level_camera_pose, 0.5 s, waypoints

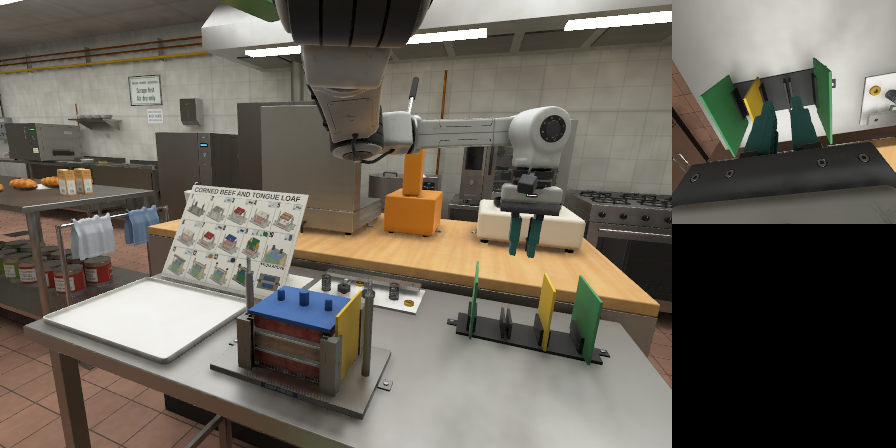R 365 186 642, 0 100 -1, -92 0 39, 20. Base. Camera 400, 1 22 98, 100 -3 0
R591547410500600499408500539020 B500500500

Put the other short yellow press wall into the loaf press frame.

R607553416500600500408500539020
